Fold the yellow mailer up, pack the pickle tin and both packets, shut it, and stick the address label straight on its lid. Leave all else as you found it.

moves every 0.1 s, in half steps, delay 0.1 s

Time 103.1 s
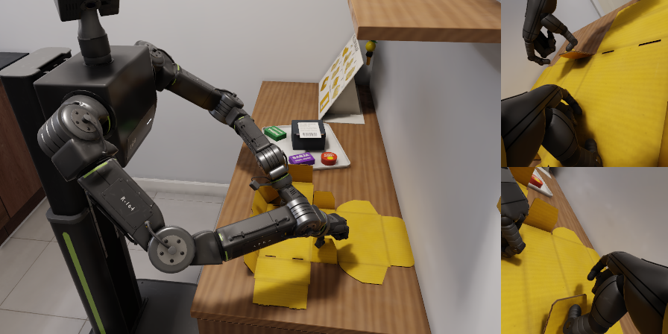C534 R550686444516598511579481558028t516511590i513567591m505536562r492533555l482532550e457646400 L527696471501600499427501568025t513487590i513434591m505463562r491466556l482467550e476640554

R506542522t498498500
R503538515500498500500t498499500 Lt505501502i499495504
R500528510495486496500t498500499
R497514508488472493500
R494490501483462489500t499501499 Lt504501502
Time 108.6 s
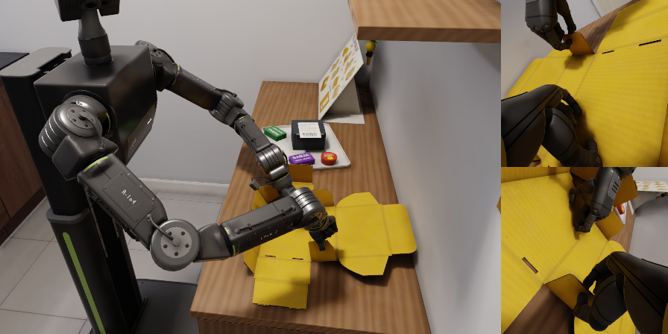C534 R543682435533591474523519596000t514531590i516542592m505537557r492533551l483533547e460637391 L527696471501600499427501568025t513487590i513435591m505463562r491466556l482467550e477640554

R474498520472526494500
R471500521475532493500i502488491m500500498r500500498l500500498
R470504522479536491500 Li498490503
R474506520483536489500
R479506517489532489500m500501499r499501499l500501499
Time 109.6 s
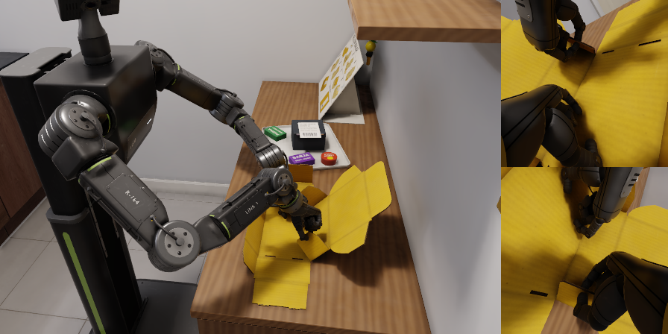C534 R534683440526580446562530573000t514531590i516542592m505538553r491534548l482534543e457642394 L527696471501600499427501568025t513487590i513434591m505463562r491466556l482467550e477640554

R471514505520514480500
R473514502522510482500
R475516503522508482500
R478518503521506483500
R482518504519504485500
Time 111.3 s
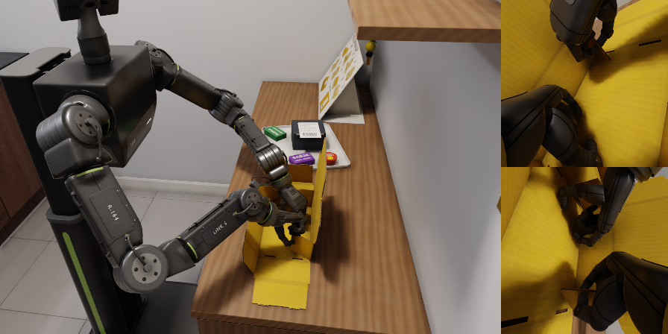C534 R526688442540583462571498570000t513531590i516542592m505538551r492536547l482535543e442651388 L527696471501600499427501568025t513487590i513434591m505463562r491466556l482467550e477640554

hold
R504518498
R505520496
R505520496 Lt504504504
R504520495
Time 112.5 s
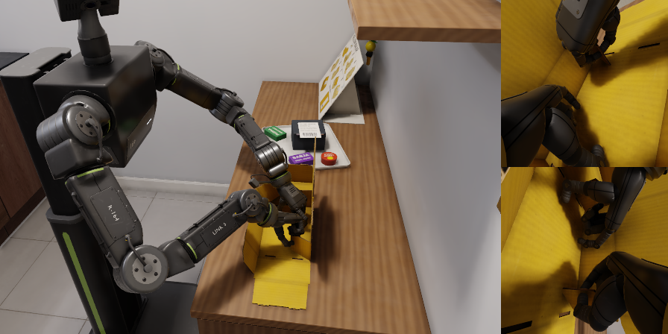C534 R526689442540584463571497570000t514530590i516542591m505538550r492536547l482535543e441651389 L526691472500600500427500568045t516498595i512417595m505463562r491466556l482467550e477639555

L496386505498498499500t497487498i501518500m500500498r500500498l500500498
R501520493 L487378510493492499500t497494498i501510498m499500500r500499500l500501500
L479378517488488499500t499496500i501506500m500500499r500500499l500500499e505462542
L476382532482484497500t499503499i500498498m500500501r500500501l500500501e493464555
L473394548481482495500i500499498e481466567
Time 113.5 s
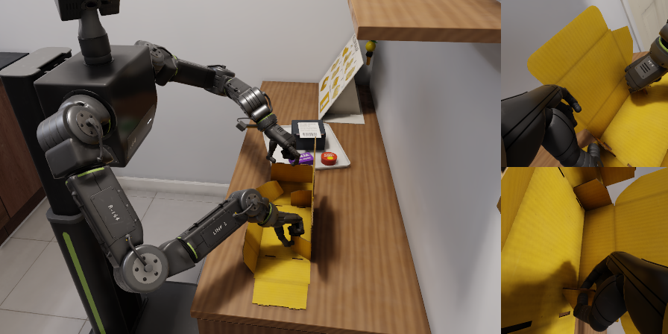C534 R526689442540584463571497570000t514530590i516542592m505538551r492536547l482535543e441651389 L521656495509598480415518550033t513492592i513429593m505463562r492466556l482467550e466626583

L497516624484482495500
L497516612485484496500
L497514596488488496500
L498510562491492498500
hold
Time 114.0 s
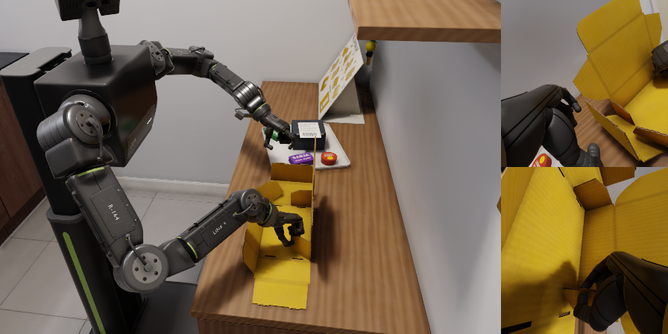C534 R526689442540584462571497570000t514530590i516542592m505538551r492536547l482535543e441651389 L520659517515594471411526538033t513492592i513429593m505463562r492466556l482467550e449614598

R501522493
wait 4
L500500497
L500498497
hold
hold
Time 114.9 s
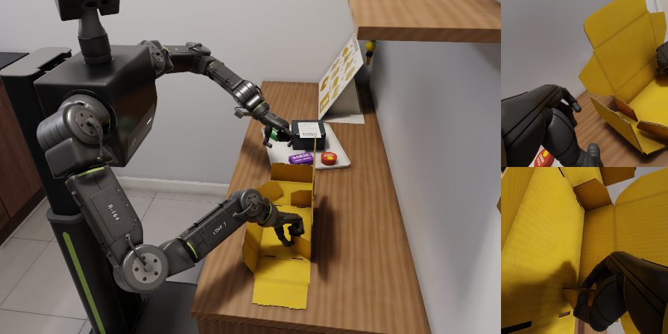C534 R526689442540583463571497570000t514530590i516542592m505538551r492536547l482535543e441651389 L520659518515594470411526537033t513492592i513429593m505463562r492466556l482467550e448613599

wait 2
Lt500501503i500498504m500500504r500500501
Lt501506509i501492510m499496518r500501511l501502504
Lt501512511i502486511m498478536r499491533l501499522
Lt498516508i503484506m498456537r496462545l498480539
Lt499512503i504492502m499456524r498448534l493450533
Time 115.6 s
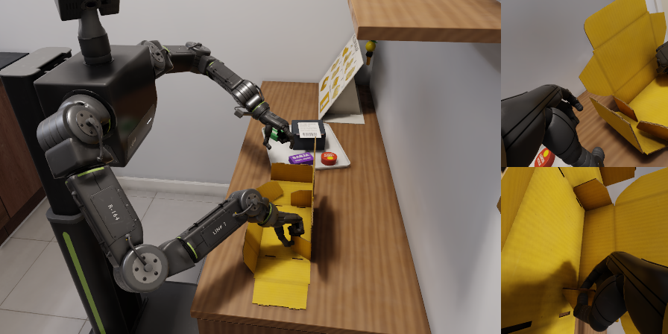C534 R526689442540583463571497570000t514530590i516542592m505538550r492536547l482535543e441651389 L520659518515594470411526537053t514501602i514417603m504454591r491465578l484469564e448613599

Lm500470507l492449515
Li502500500m500484500r501479501l496464496
Lt500501500r501490499l500487494
Lr500493499l501494497
L496516495497494498500
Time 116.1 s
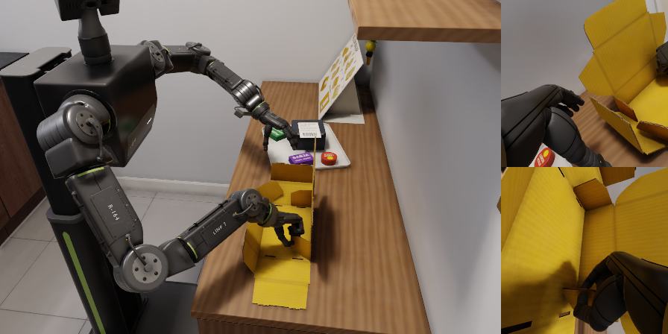C534 R526689442540583463571497570000t514530590i516542591m505538550r492536547l482535543e441651389 L520659518515594470411526537081t513510603i517411604m503411605r490413603l477416588e448613599

L486536492491486493500i500500501
L477554487486478489500e474542495
L471564485483474487500e465556490
L471566482481472485500e457572484
L471568482481472485500e447582477
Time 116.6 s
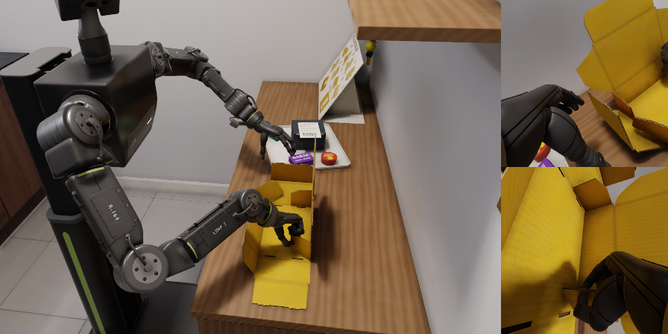C534 R526689442540584463571497570000t514530590i516542592m505538550r492536547l482535543e441651389 L516667516524590465409534524081t513510603i518411604m503411605r489410602l476413586e443622598

L473560476481472485500e444590467
L475548463484474488500
L479530448487474490500
L483514437491478493500
L485502431492480494500
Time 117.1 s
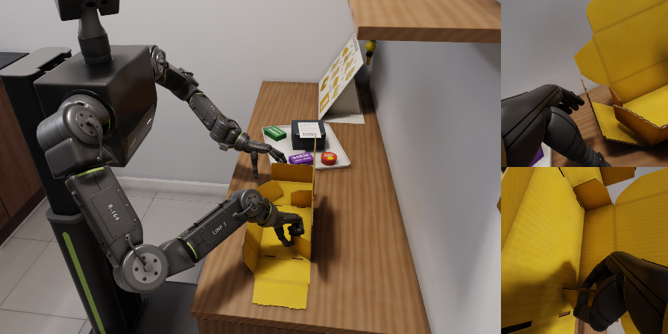C534 R526689442540583463571497570000t514530590i516542592m505538550r492536547l482535543e441651389 L511677509540583460410544501081t513510603i517411604m503411605r489410602l476413586e433641589

L488496427495482494500
R502522494 L489492426498482493500e492572423
L489490426499482492500e495568418
L498490428505484494500e505560415
L513494431509488495500
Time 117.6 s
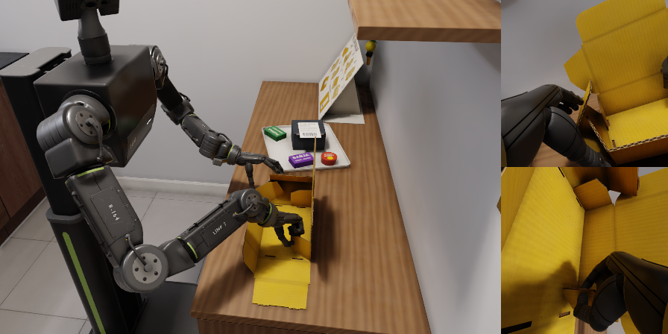C534 R526689443540583463571497570000t514530590i516542591m505538550r492536547l482535543e441651389 L508676495549579464413548487081t513510603i517410604m503411605r489410602l476413586e431656572

R502520494 L535498441516492499500i501501500
R502516494 L551502454519498505500
R505512494 L551506466524506508500
R505508494 L540508475530514513500i501503501
R506504495 L523512483533520516500
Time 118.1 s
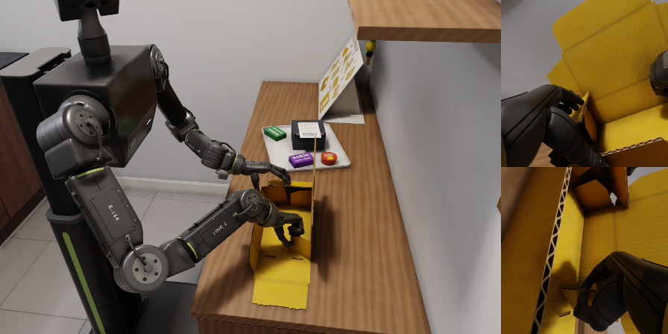C534 R527689442540584462571498570000t514530591i516542592m505538551r492536547l482535543e442651389 L515676485549584476413549491081t512512603i518411604m503411605r489410602l476413586e440661560

R502502497t505524483i506479480 L513512487535524517500i500503501
R501500498 L508514493536528515500t501498501i500502501
L506514499536528515500i500503501e553472513
L505514504534528519500i500503501
R498502499 L506516505533524523500
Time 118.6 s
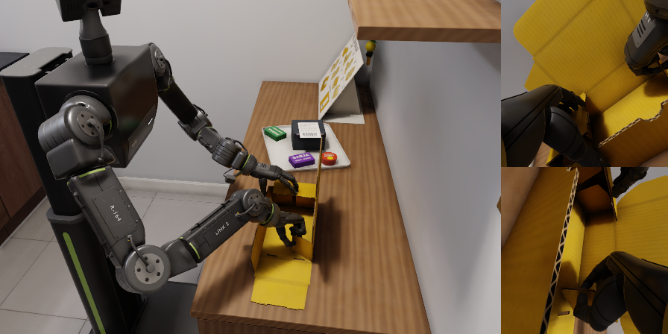C534 R527688442539584462571498570000t514530591i516541592m505538551r492536547l482535543e442651389 L518679483537593491409538519081t513511603i518414605m503410605r489410602l476413586e451657560

L505514506527518521500
L504514505m500502501
Li498504501m500503502
Li498505501m500504502
Lt499500500i498506501
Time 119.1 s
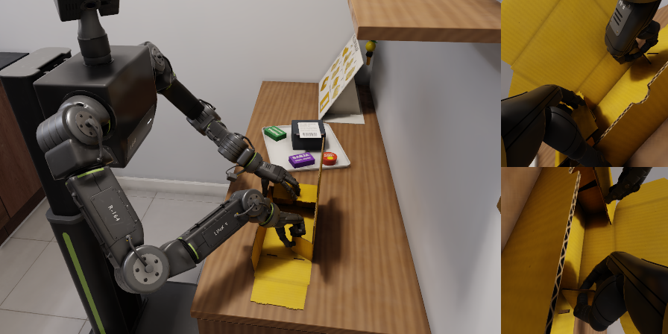C534 R527688442540584463571498570000t514530591i516541592m505538551r492536547l482535543e442651388 L518679483529596501410527533081t513510603i519413605m504408604r489410602l476413586e456654560

Lm500505502
Lt501495501i498512503
Lt501499500m500503501
Lt501499500i498511503
Lt502496500i498510502
Lt501494501i499503501
Lt501492501
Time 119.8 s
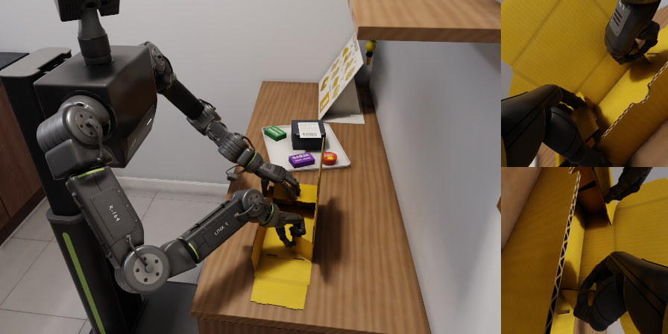C534 R527688442540584463571498570000t514530591i516541592m505538551r492536547l482535543e442651389 L518679483529596501410527533081t515505604i518414605m504408604r489410602l476413586e456654561

Lt500490500m499502501
Lt500489500
Lt500487500m499504501
Lt500490500i499503501m500503501
Lt500494501r500502500
Lt501493501i500501500
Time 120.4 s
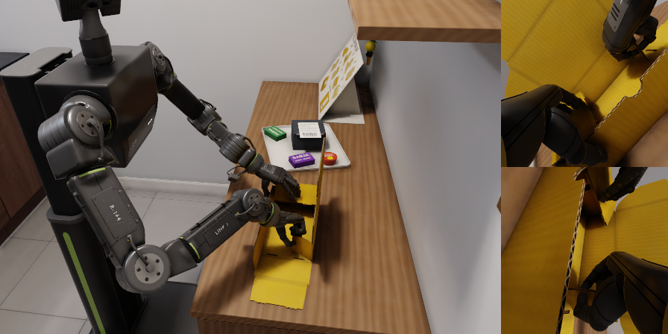C534 R527688442539584463571498570000t514530591i516541592m505538551r492536547l482535543e442651389 L518681484527596502409525533071t514496604i517416606m504408604r490409602l476413586e456654561

hold
hold
L500502500498508499500
L500500497498518496500
L499500494500526497500
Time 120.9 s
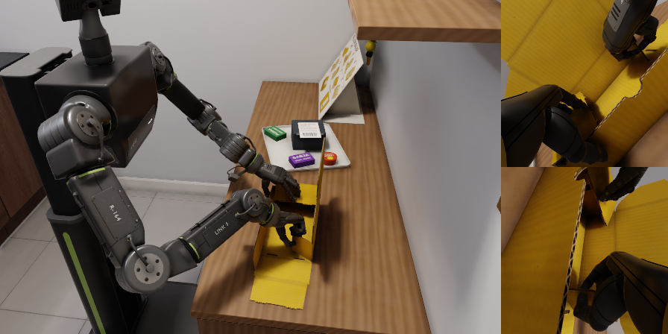C534 R527688442540584463571498570000t514530591i516541592m505538551r492536547l482535543e442651389 L518681484527596501410525535069t515495605i517418606m504409605r490410602l476413586e456653562

L498500493500526500500t500506499i500501500
L498502493505522506500t500509499
L501504493510516513500
L502506494515508519500t500505499
L504508495517500523500t500499500
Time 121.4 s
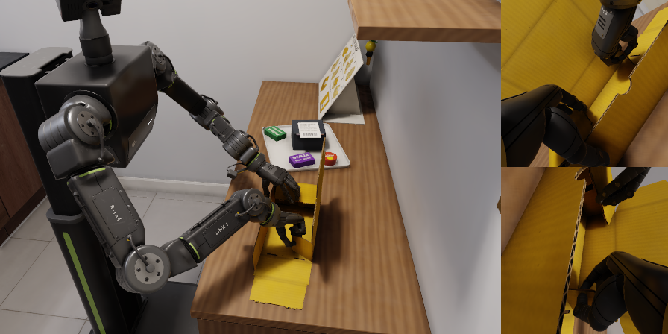C534 R527688442539584462571498570000t514530591i516541592m505538551r492536547l482535543e442651388 L518681483524597500416521550073t515502604i517423607m504409605r490411602l476413586e460650563

L502510497515496519500t500497500
L502510501t500496501
R500500500 L499500502497500498500m500501501
hold
Lt500499500
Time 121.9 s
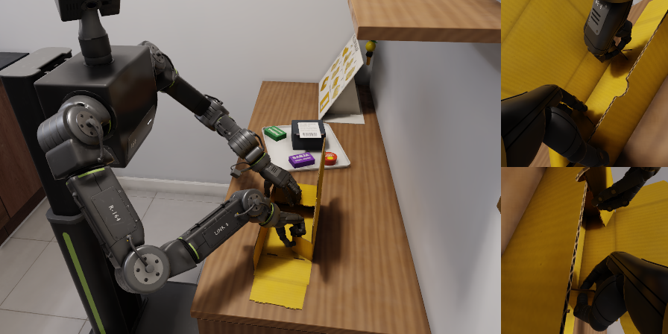C534 R527688442539584463571498570000t514530591i516541592m505538551r492536547l482535543e442651388 L518681482518598506415512550070t515499605i517423608m504409605r490410602l476413586e462650561

hold
L500500500500500500500
L499502502503498502500
L498508503510494510500t499498499
L498514503515490517500
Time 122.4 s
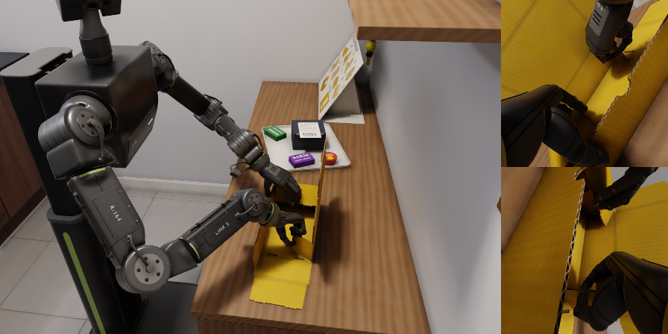C534 R527688442539584463571498570000t514530591i516541592m505538551r492536547l482535543e442651388 L519681482518598506414512550070t515498605i517423608m505408605r490410602l476413586e462650561

L499514504t500500499m499502500
Lt500501501m499504501r500503501
L501514506504498508500m499504501r500503501
hold
hold
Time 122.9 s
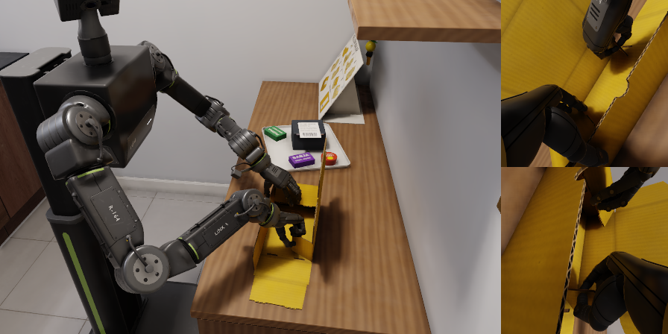C534 R527688442539584463571498570000t514530591i516541592m505538551r492536547l482535543e442650388 L518681482514598511413506548071t514498605i517423607m505406604r490408601l476413586e464650558

hold
L502500501500500500500
Lm499503501
Lr500502501
Lm499501500
Lm499500500r499500500
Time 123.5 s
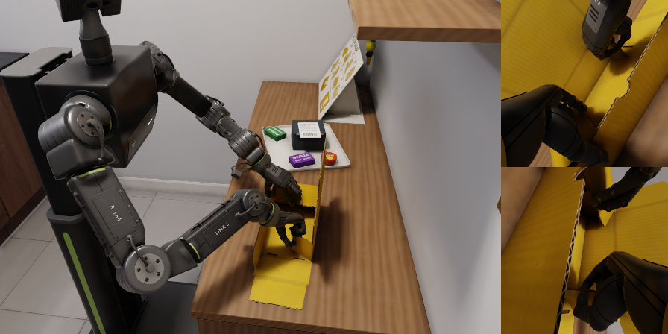C534 R527688442539584463571498570000t514530591i516541592m505538551r492536547l482535543e442651388 L518681482515598511413507549070t514498605i517423607m505408604r490410602l476413586e464650558

L498506503499498504500
R500500500 L498512506501496508500m500501501
L498516509501496511500m500502501r499501500
L498516509r499503501
Lm500503501
hold
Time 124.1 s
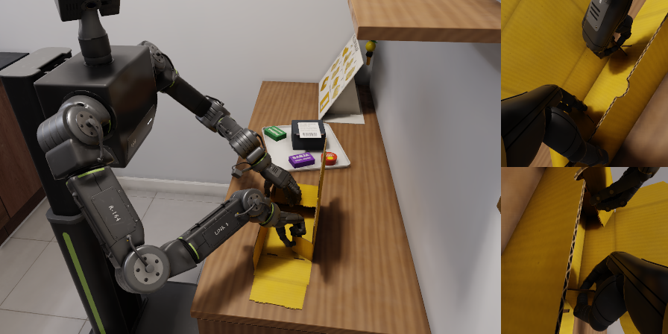C534 R527688442539584463571498570000t514530591i516541592m505538551r492536547l482535543e442650388 L518681482512599511412505548071t514498605i517422607m505405603r491407600l476413586e464650558

hold
L500516503
L498518499
L498520496502496507500m500503501
L498522493r499503501
L499522494r500504501
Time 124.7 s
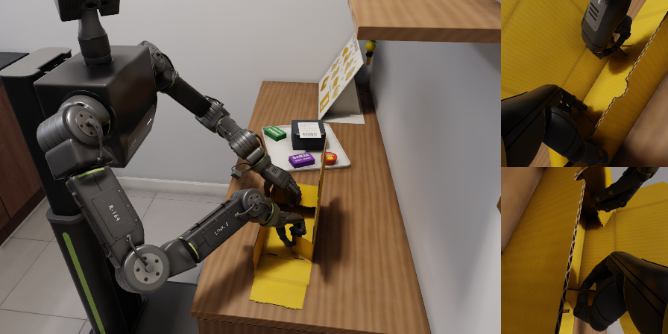C534 R527688442539584463571498570000t514530591i516541592m505538552r492536547l482535543e442650389 L518682482513598512412506547071t514498605i517422607m505406603r489407600l476413586e464650557

L498522496m500502501r501502501
hold
hold
Lr500504502
hold
Lt500501500r500504502
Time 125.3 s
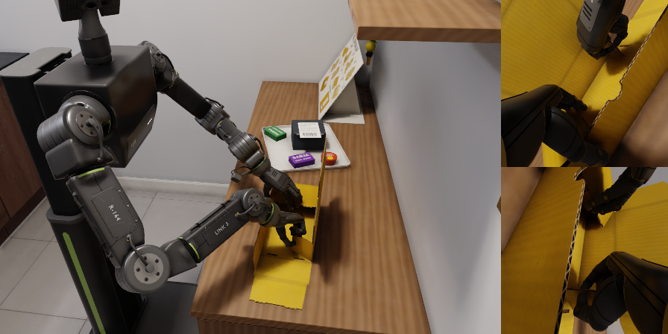C534 R527688442539584463571498570000t514530591i516541592m505538552r492536547l482535543e442651389 L518684481512599512412505547071t514498605i517422607m505407604r490401598l476413586e464651556

hold
R499504502 L499504502498502506500t498500499i500496498m498509501r499515504l500504502
R499508502 L496492502494504508500i500502498m498514501r499521504l500509504
R497514500 L494486508489508507500m499514501r499522504l500506503
R497520500 L497484520488512506500t500496500i500496498m499501500r500515504
R496520499 L500488530489518504500t500490500i500499500m500502500r499511502l499500500
R498520499 L503490535494524501500t500501500i500501500m499505500r499507501l499500500
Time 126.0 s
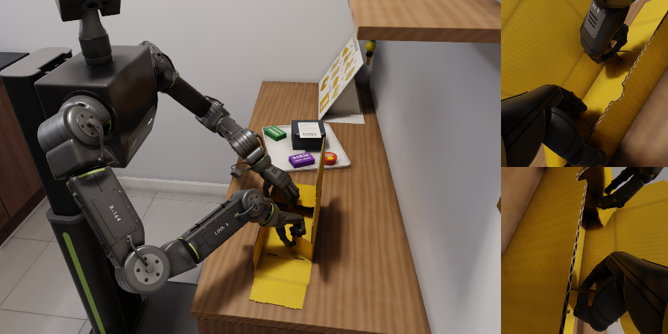C534 R527688442540584463571497570000t514530591i516541592m505538551r492536547l482535543e442651389 L517681481511599506415506552064t513496604i517420606m505418605r490415601l477421590e463649561

L503494535498528496500m498508500r499509501l500500501
L501496531502528494500m498510499r499509501
L501500528503524492500m497512499r499510501
L500502526505522494500m496513499r499510501
L499502524503524492500m496512499r499509501l501501501
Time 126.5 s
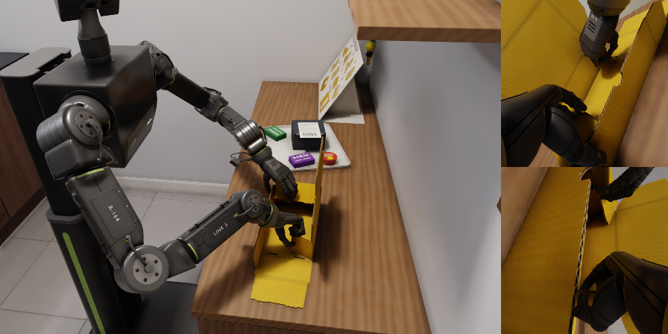C534 R527689442540584463571497571000t513530591i516541592m505538550r492536547l482535543e442651389 L517680486515599503428509569065t512498604i517424606m507417605r490420601l477422590e462644570

L496502528505532491500m496514499r499510501
L497502530506538489500m496515499l500501500
L500504530507542488500m496517499l500499500
R501516496 L506504528508542486500i500502500m496518499
L514504524508542486500m496520498r501505501
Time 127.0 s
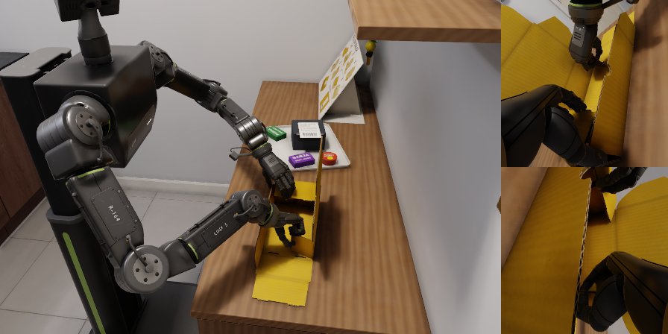C534 R527689442540584463571497571000t513530591i516542592m505538550r492536547l482535543e442651389 L517679490524597500450512586067t512498604i517421605m504416605r488426602l477422591e462637577

L524504521508542486500i500504500m497521498r501503500
L531502519507542485500i500505500m498522497r502501500
L536504515507540485500t498493500m501506500r501498500l500501501
L537504511505540484500t497486500i500505501m503502501r500497500
L532504507504532485500m503499501r500497500
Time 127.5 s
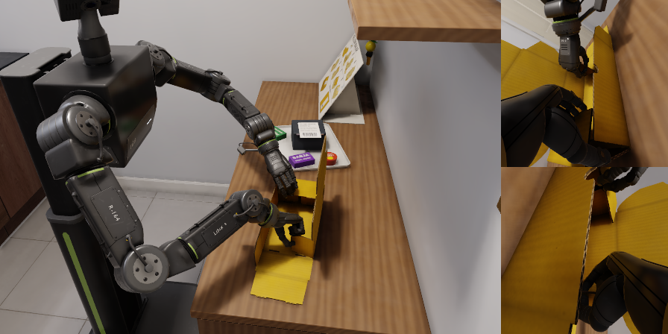C534 R527689443540584463571497571000t513530591i516542592m505538550r492536547l482535543e442651389 L522679493535594496480512597062t517498604i518424605m500422605r490428603l477423591e466630580

Lm503502501r500499500l500501500
Lt495492500m502502500r500501500l500501500
L504502498t496497500i500503500m502502500r500502500
Lt499510500i500498499m501503500r500497500l499495498
Lm501504500l499495499
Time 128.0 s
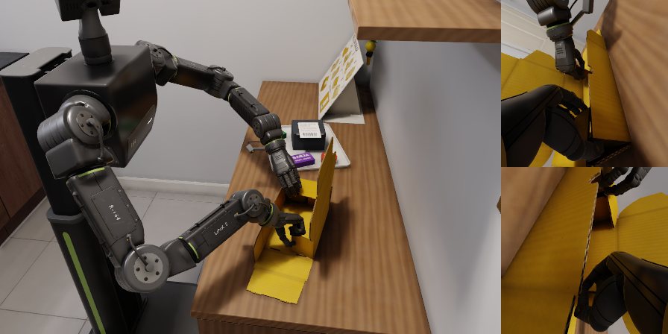C534 R527689442540584463571497571000t513530591i516541592m505538550r492536547l482535543e442651389 L525679493539592492492512599052t513488605i518426606m503421605r490427603l478428593e468628580

Li499497500
L500504500502500504500t499506500i500499500m501504501l499496499
L498504503500500510500t499507499
L496502505499500517500t499508499i500501500
L495502506499500524500t500508499m502504501
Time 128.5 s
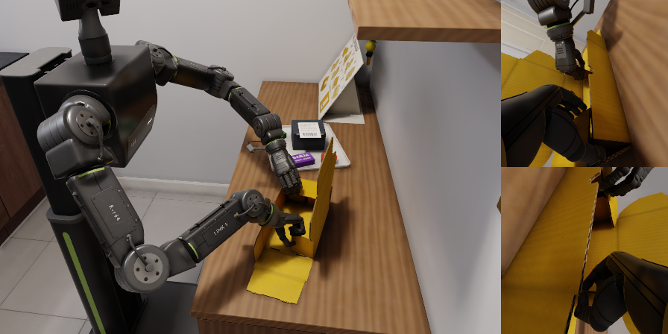C534 R527689442540584463571497571000t513530591i516541592m505538550r492536547l482535543e442651389 L525679493536593492492512599058t512494605i518423605m503422605r490423603l476422591e469628579

L497500508498500529500t500509499e515484497
L495500509497500533500t500510499m502505500
L498496509497500533500t500507500
L499496507497500533500t500504500m500504500
L502494507496500532500t500497500r501502500
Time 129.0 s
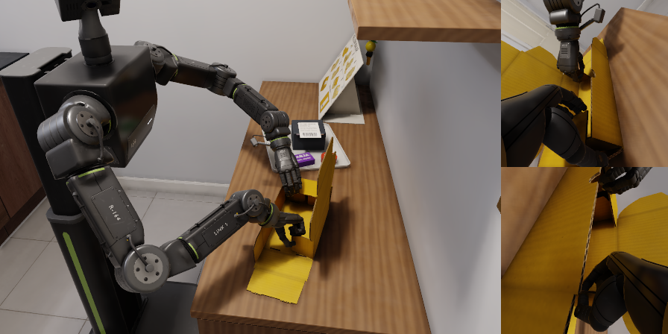C534 R527689443540584463571497571000t513530591i516541592m505538550r492536547l482535543e442651389 L524679494516598490490512599067t512502604i518423605m505421606r489421602l476422591e472625578

L502494507497498530500t500496500m499506499r501503500
L502494507499498524500t500497500
L502496507498500519500m498507499r501504500
L501498506499500512500m498507499r502505500
Lm499507499
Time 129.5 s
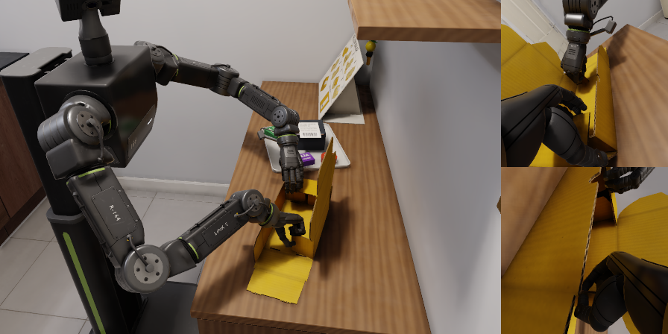C534 R527689442540584463571497571000t513530591i516541592m505538550r492536547l482535543e442651389 L524677495499599487487513598064t513499604i518423605m504422605r489421602l476422591e473625576

Lm499507499
Lr501504501
hold
Lm500507500r501504501
Lt499504501
Lr501504501
Lt498508499
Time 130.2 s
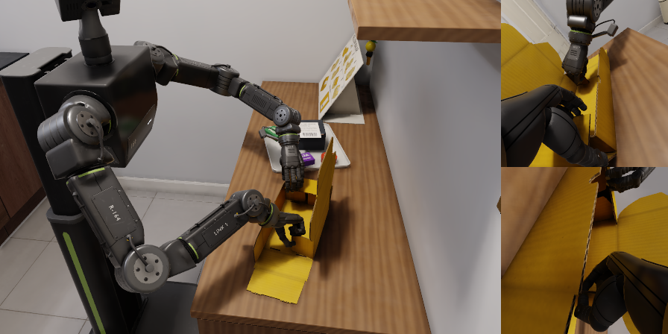C534 R527689442540584463571497571000t513530591i516541592m505538550r492536547l482535543e442651389 L524677495498599487487513598066t512502605i518423605m503423605r489422602l476422591e473625576

Lt498512497
Lt498513496
Lt499510496
Lt499506497
hold
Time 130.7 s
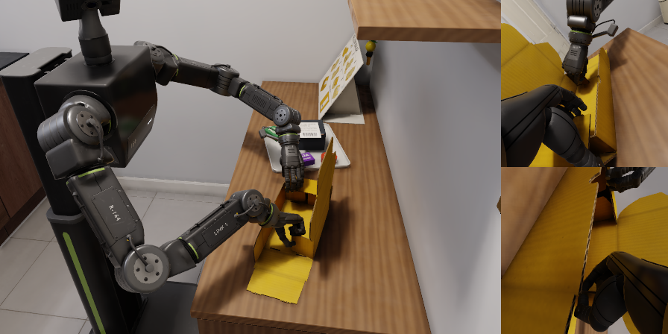C534 R527689442540584463571497571000t513530591i516541592m505538550r492536547l482535543e442651389 L524677495498599486487513598080t510516601i518423605m503424605r489423602l476422591e473625576

Lt500501500
Lt500499501
Lt500499501
Lt500501499
hold
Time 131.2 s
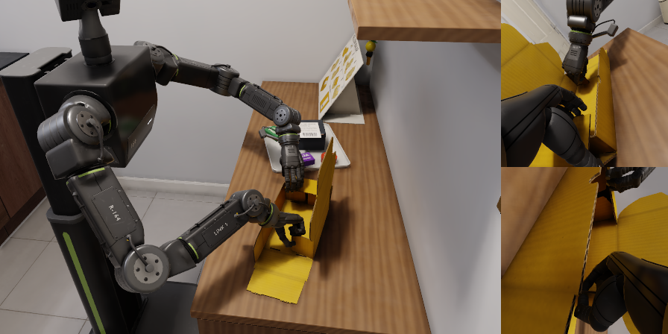C534 R527689442540584463571497571000t513530591i516541592m505538550r492536547l482535543e442651389 L524677495498599486487513598081t509517600i518423605m503424605r489423602l476422591e473625576

hold
L500504503501500508500
L500502503499500517500t500499501
L502502504499500524500t500498501
L502502504498502529500
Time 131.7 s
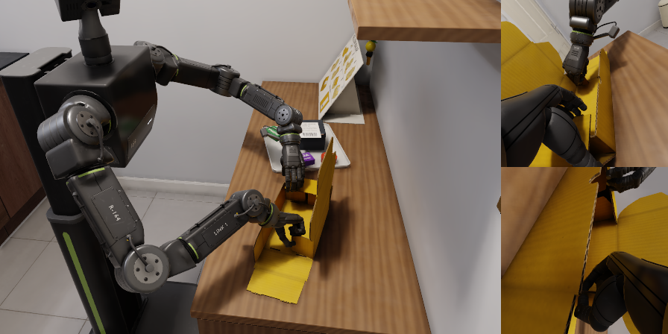C534 R527689442540584463571497571000t513530591i516541592m505538550r492536547l482535543e442651389 L524676495491599486486513598081t510517600i518423605m503424605r489422602l476422591e474626575

L505502504496504528500t500501500m499506500
L504504505494508524500t500501500m499505500r501504500
L504506505493514512500
L505508506492520504500t500501500m500504500
L507510508490524497500r501505500
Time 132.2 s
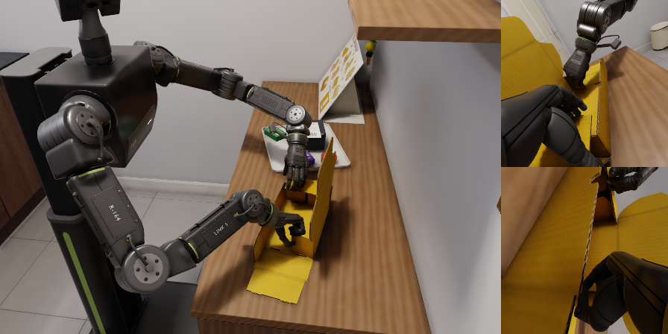C534 R527689442540584463571497571000t513530591i516541592m505538550r492536547l482535543e442651389 L524676496477596482492517598081t510517600i518423605m503425605r490422602l476422591e477627570

L507512508488524496500
L508512506486524492500
L508514506487524490500
L506514505489522489500r501504500
L506512505490518490500r501503500
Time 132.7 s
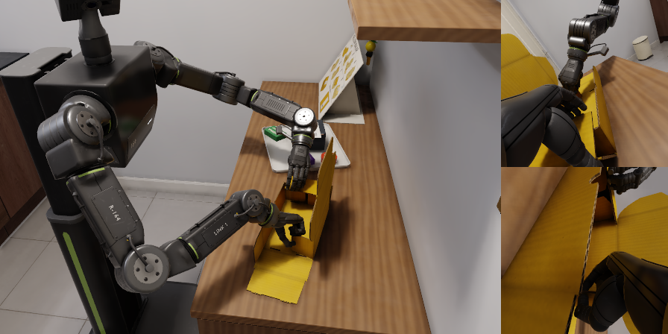C534 R527689442540584463571497571000t513530591i516541592m505538550r492536547l482535543e442651389 L526677497479595475511527596081t509518600i518423605m503423605r490423602l476422591e478630565

L504510505495512494500m499504500
L502508504498506496500
hold
Lm500506500
hold
Lm500505500r500503500
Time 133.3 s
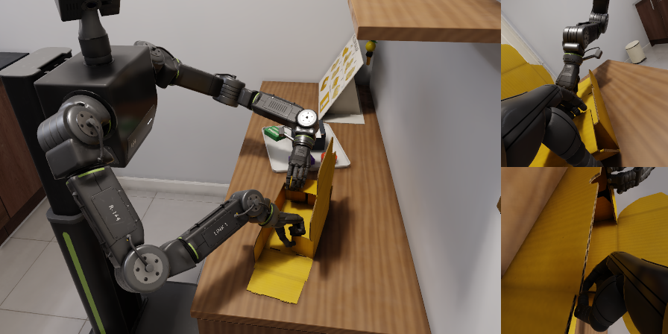C534 R527689442540584463571497571000t513530591i516541592m505538550r492536547l482535543e442651389 L527678497481594473517530594081t509519600i518423605m503423605r491423602l476422591e479630564

Lt501492503m500505500
Lt502490503
Lt502489503m500506500
L500506500t502490502
Lt501491502r499502501
Lt501491501m500506500
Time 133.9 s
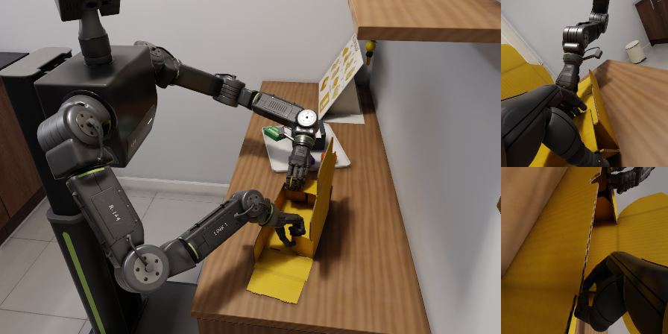C534 R527689442540584463571497571000t513530591i516541592m505538550r492536547l482535543e442651389 L527678497481594473517530594068t512504604i518423605m503423604r491423602l476422591e479630564

Lt501491500
Lt501490500m500507500r500502500
Lt502487500
Lt503484500
Lt503482500
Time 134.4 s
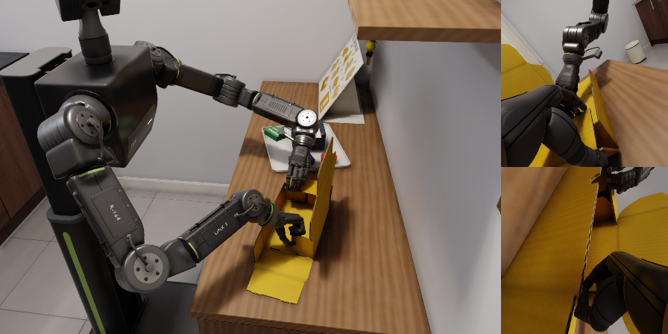C534 R527689443540584463571498571000t513530591i516541592m505538550r492536547l482535543e442651389 L527678497481594473517530594063t513498604i518423605m503422604r490422602l476422591e479631564

hold
Lt503483500
hold
Lt500492500i500504500m500503501r499500500l500503501
L499504494503504502500t501475497i500513500m500508500r499503500l501504501e508490493
L499504492503508502500t503459491i500521499m500513500r499505500e515486487
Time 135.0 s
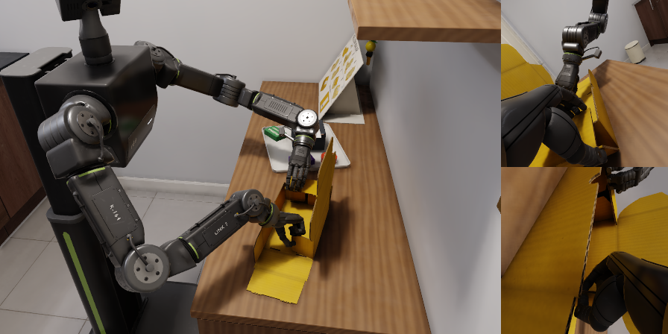C534 R527689443540584463571498571000t513530591i516541592m505538550r492536547l482535543e442651389 L527678497480594473517530594060t513496604i518426605m503421605r490420602l477425592e479630564

L500506487506508499500t504454487i499522498m500515499l500502500
L498510483508504493500t503455486i499521497m501517498r500507500
L496512482507502488500i499522497l500502500e506492502
L496516482507502485500m501518498e501494506
L496520482509502485500r501507500
